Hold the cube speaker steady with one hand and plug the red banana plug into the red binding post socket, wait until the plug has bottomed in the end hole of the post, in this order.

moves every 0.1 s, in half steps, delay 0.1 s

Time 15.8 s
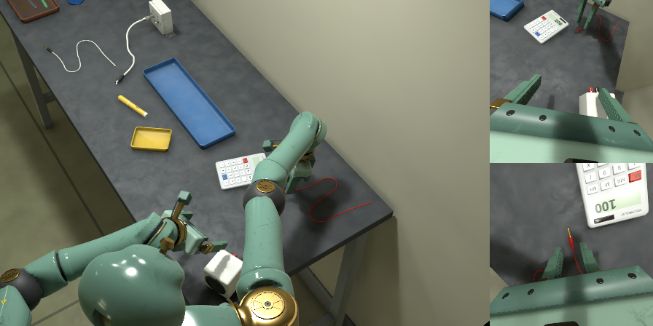C551 R527847513478597495480500598033e511779450 L479825462549571551572500430110e386792403

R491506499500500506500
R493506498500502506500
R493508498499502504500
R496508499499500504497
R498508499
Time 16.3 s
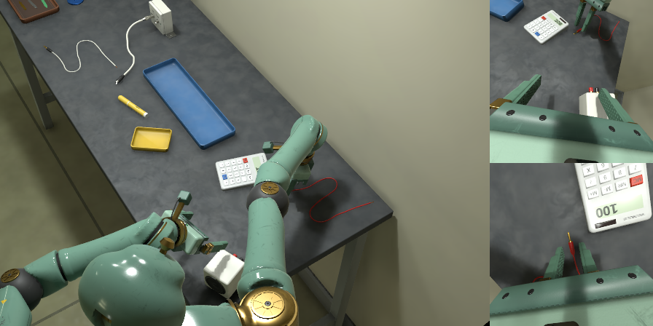C551 R525849513473596495481500598026e513780450 L479825462549571551572500430110e386792403

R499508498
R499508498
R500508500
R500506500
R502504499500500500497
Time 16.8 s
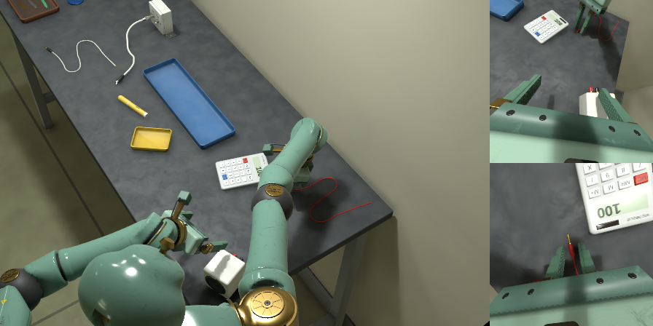C551 R525851513473596495481500598026e515781450 L479825462549571551572500430110e386792403

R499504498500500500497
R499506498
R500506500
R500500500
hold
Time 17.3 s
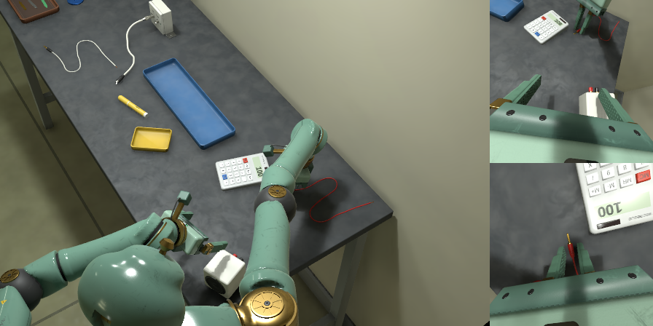C551 R525852513473596495481500598022e517782450 L479825462549571551572500430110e386792403

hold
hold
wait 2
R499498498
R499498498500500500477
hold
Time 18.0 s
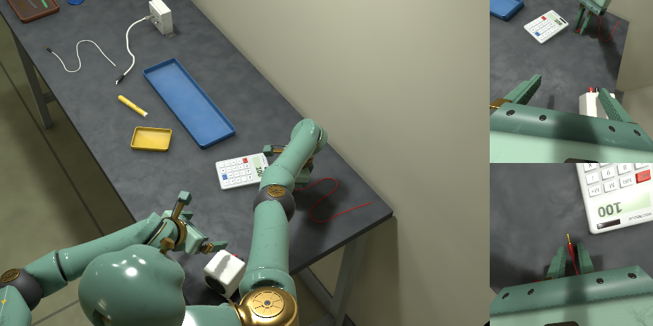C551 R525852513473596495481500598023e516782450 L479825462549571551572500430110e386792403

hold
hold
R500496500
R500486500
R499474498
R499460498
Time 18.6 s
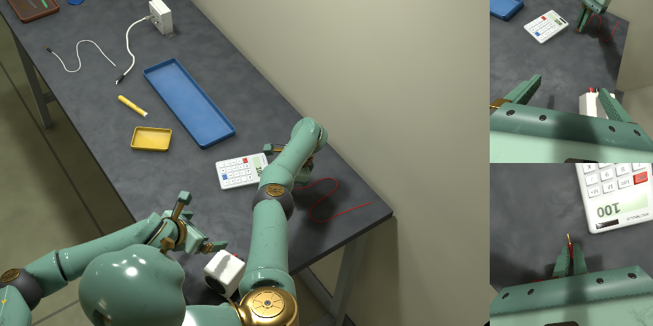C551 R525850513472596495481500598008e516781450 L479825463549571551572500430110e386792403

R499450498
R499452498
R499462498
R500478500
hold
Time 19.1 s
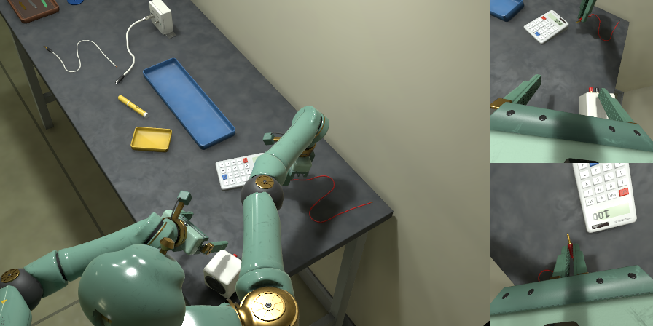C551 R525840513473596495480500598008e510775451 L479825462549571551572500430110e386792403

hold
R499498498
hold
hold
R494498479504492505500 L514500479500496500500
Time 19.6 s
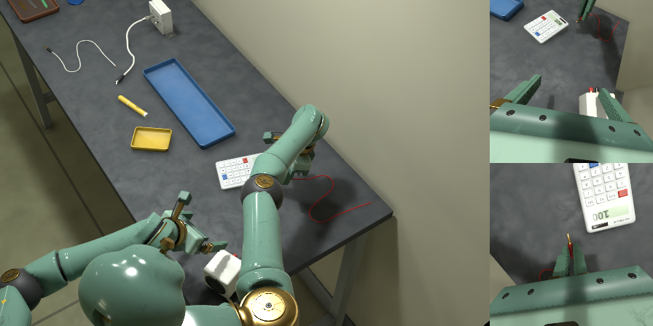C551 R525840513473596494480500598008e510774451 L479825462549571551572500430110e386792403

R488496460509482508500 L531500457500492500500e513482509
R482494449512478511500 L544502438502488499500e524460518
R481494445512476511500 L546508432502484499500e536448520
R482498449512474511500 L542530439500484500500e545460516
R483498453512474511500 L531550457498486501500e545462511
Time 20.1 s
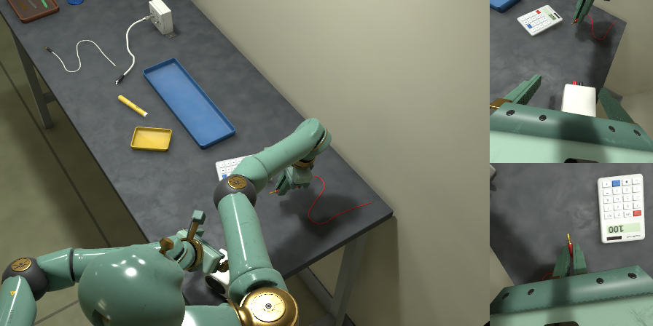C551 R522839502466594499465489593008e496773450 L488826450544570556578500438110e391785406

R482498455512474513500 L514560479e536468508
R482498455512474513500 L503560491500498500487e525478505
R482498455514474512500 L499548496e518488503
R481498458514476510500 L498532499500500500488e513490502
R481500458516476510500 L499516498
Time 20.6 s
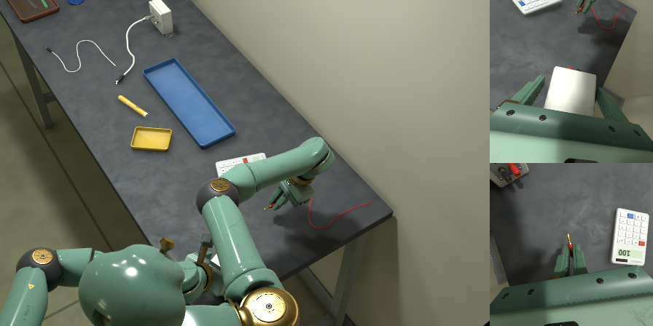C551 R518839491457590502447473580008e486773447 L491841446541570558581500442086e399779408

R481502458516476510500 L499506498500500500492
R479502458516476512500
R478504456516476512500 L498498501501500502493
R474508456517476509500 L500498500
R469512455517478509500 L500498500500500500490
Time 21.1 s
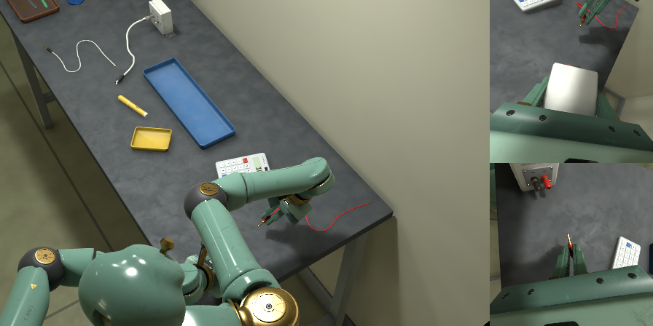C551 R513840480448586505435457562008e480773445 L491842446541571558581500442075e400778408

R465514454513482509500
R464514452508488506500
R468512457505494503500
R474508462
R479506471
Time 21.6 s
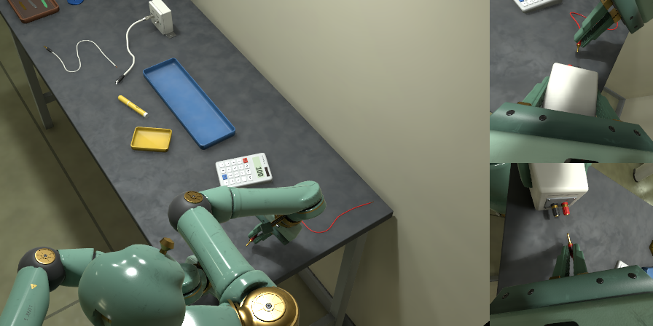C551 R504844469444583507430448550008e472775440 L491842446541571558581500442075e400778408

R485502479
R493500490
hold
R499500498
hold
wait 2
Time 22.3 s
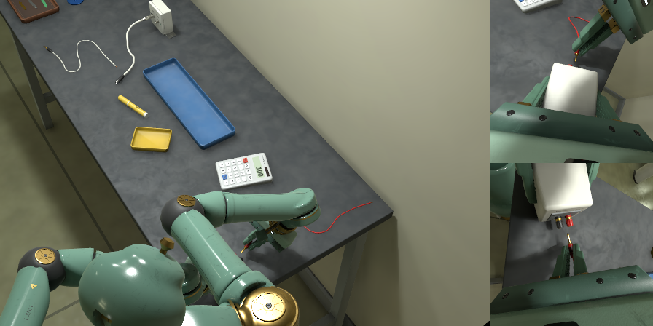C551 R502844465444583507430449550008e468775438 L491842446541571558581500442075e400778408

R498500499500498500500
R494500500
R490502501500498500500
R490502501
R492502500500498500500
R494500500
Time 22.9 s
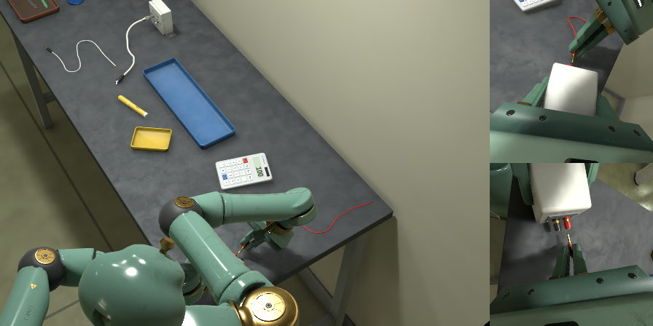C551 R500845465444583506430449549008e467776437 L491842446541571558581500442075e400778408

R495500497
R494498495
R496498495
R496498495
R496500493
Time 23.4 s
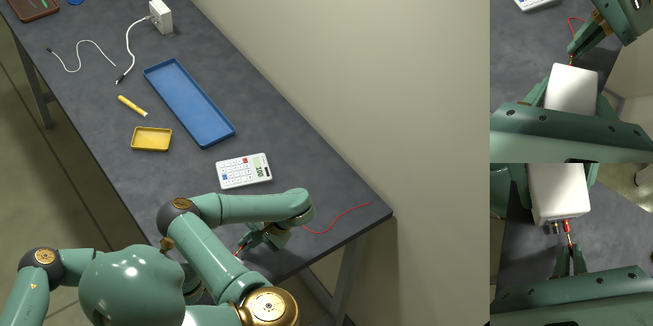C551 R498845465444583505429449549008e466776436 L491842446541571558581500442075e400778408

R495498491
R495498491
R495498491
R495498491
R495498491
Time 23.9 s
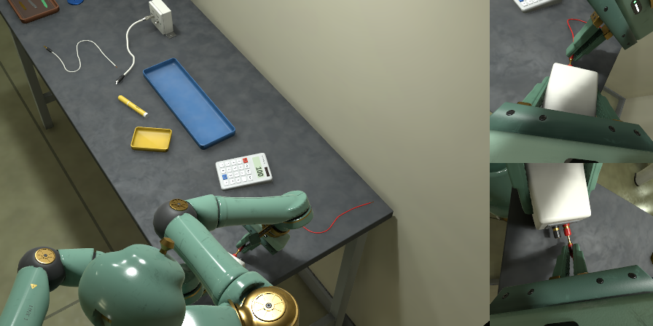C551 R497845463444583506429449549008e465776435 L491842446541571557581500442075e400778408

hold
R496500495
hold
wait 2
R498498494 L501500502
R495498491 L501500504
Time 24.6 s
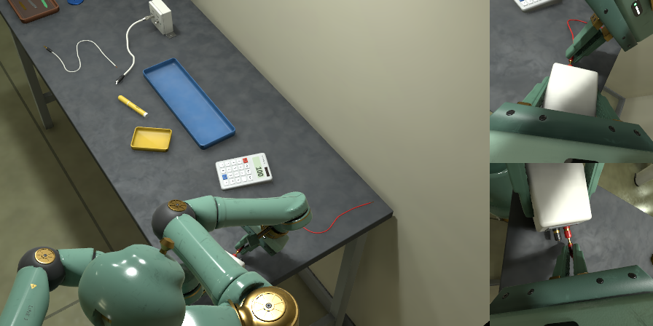C551 R497845462444583506429449549008e464775435 L491842446541571557581500442075e400778408

R493498490 L504502505
R492498488 L504502507
R491500484
R488500483e498484501 L505502509
R489500485e499480502 L507502510
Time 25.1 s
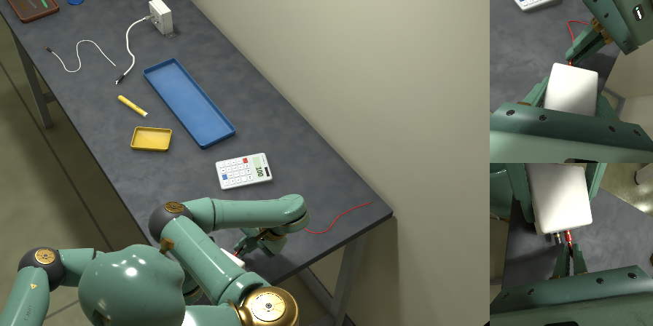C551 R496845461445583507429449549008e462775433 L491842446541571557581500442075e401778408

R489500485e501484502
hold
hold
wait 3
R492500488 L505502509
R495500491 L504502505
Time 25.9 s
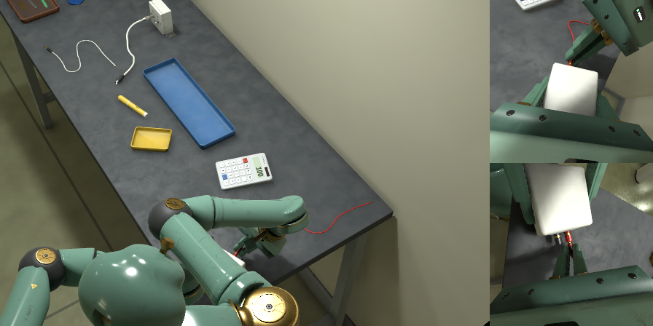C551 R496845461445583508429449549008e463773434 L491842446541571557582500443075e401778408

R498500494 L501500504
R499500498 L500500500
R502500499 L498498499
R502498501 L497498497e501492502
hold
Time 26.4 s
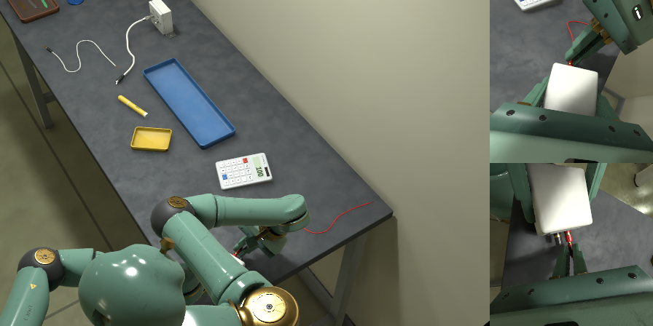C551 R496845461444582506429449549008e464772435 L491842446541571557581500442075e400778408

hold
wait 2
R502500499500500500514 L499498498
R502500499500500500513
hold
hold
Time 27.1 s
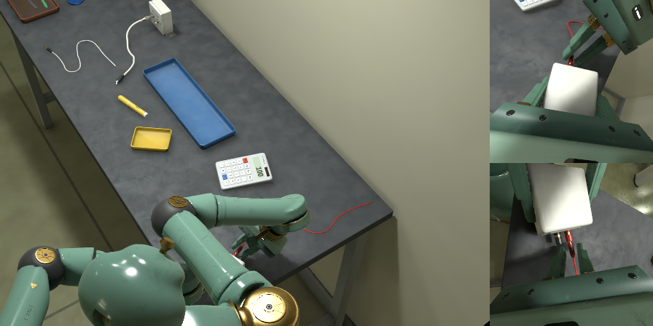C551 R496845461444582505430449549021e464773435 L491842446541571558581500442075e401777408

R499498498
hold
R502494499
R518478503
R536456508 L500498500500500500514
R550440520 L500498500500500500512
R560436532500500500516 L499500498500500500521
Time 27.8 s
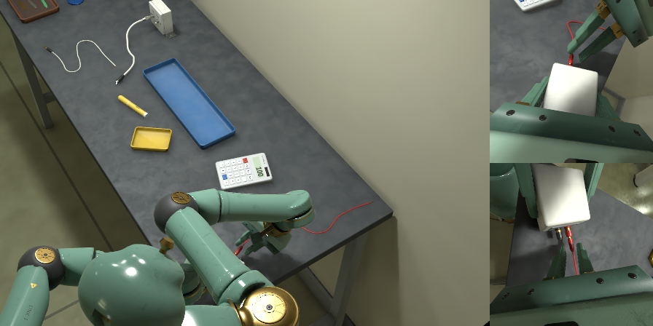C551 R499841462444583506429449549021e466770437 L491842446541570558581500442089e401777408

R564436545 L499500498
R562440552500500500531 L499496498
R558444553 L496472495
R552450547500500500516 L493444490
R543462537 L488418489
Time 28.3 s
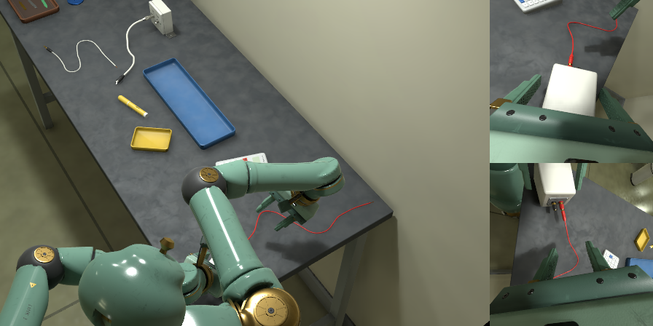C551 R515825474444582505429448549054e481759446 L491840445541570558581500442110e400776408

R528474525 L483406491e476428505
R514486512 L473406500
L469416507
R500498500 L472436511
L478456511
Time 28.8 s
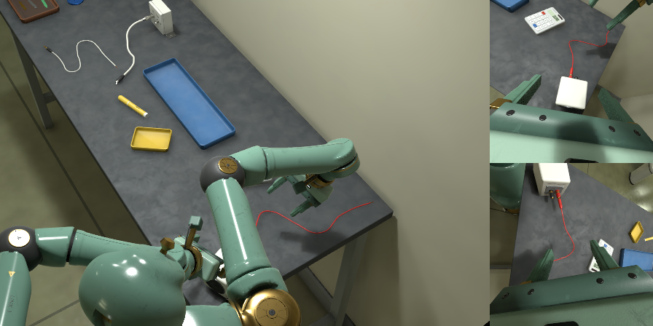C551 R522819480443582505429448548070e489755448 L485818444541570558581500442110e392760409

L488476508
hold
hold
hold
hold
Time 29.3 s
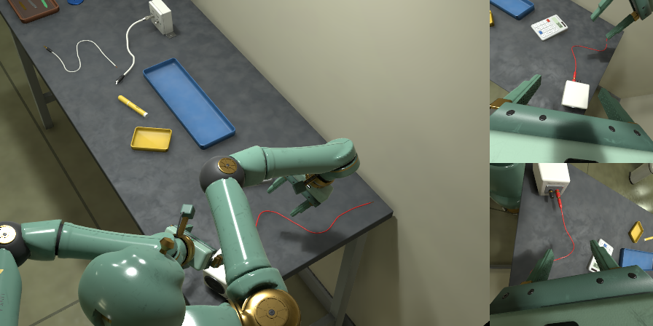C551 R522819480444582506429448548070e489755448 L482812446541571557581500442110e389756408

hold
hold
hold
hold
hold
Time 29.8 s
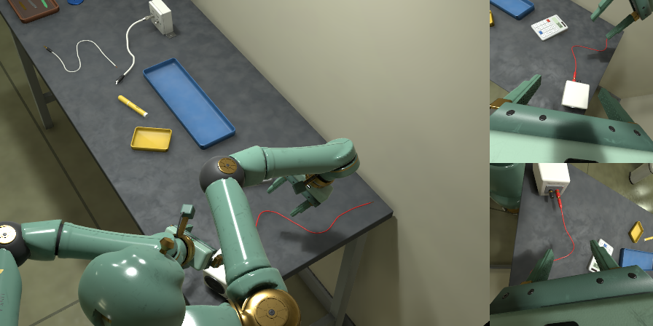C551 R522819480444582506429448548070e489755448 L482812446541571558581500442110e389756408

hold
hold
hold
hold
hold
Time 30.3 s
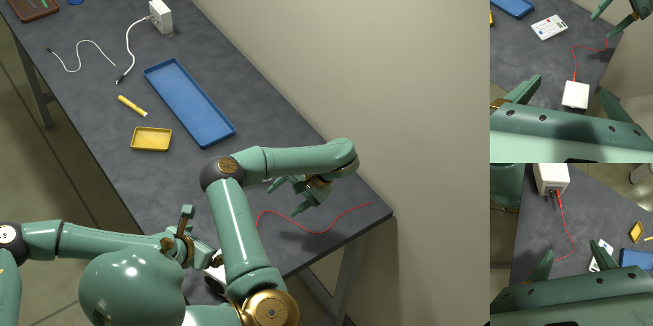C551 R522819480444582506429448548070e489755448 L482812446541571558581500442110e389756408

hold
hold
hold
hold
hold
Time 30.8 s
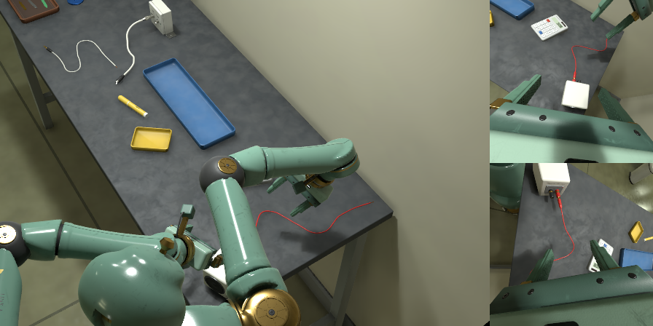C551 R522819480444582506429448548070e489755448 L482812446541571558581500442110e389756408

done
